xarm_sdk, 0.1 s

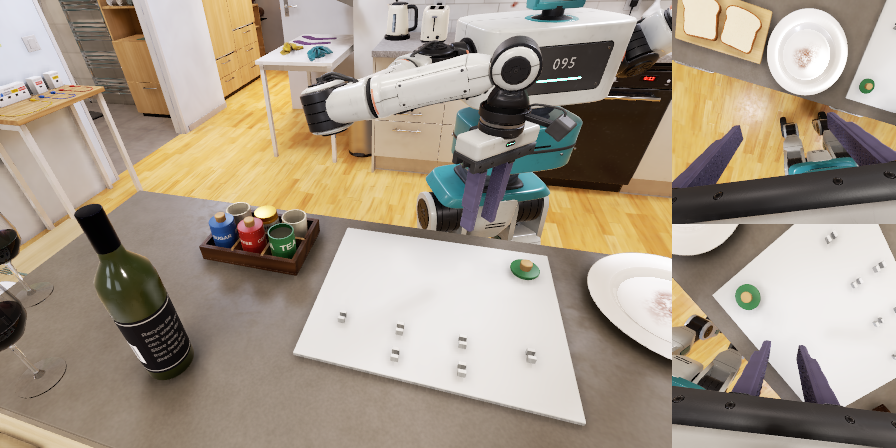R 381 -257 1050, 0 -1 -100, 34 -94 1, 40. L 421 131 1236, 0 0 -100, 0 -100 0, 128. Base. Camera 866 -566 1445, -79 9 -60, 14 99 -5
right.set_servo_cartesian([381.0, -257.2, 1050.4, 179.7, 0.2, 20.1])
right.set_gripper_position(265)
left.set_servo_cartesian([420.9, 131.0, 1236.1, -180.0, -0.1, 0.0])
left.set_gripper_position(850)
base.move(0.0, 0.0, 0.0)

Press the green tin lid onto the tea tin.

right.set_servo_cartesian([395.6, -208.2, 1042.4, 179.9, -0.1, 20.1])
left.set_servo_cartesian([420.7, 131.2, 1235.3, -180.0, 0.0, 0.0])
base.move(-0.1, 0.0, 0.0)
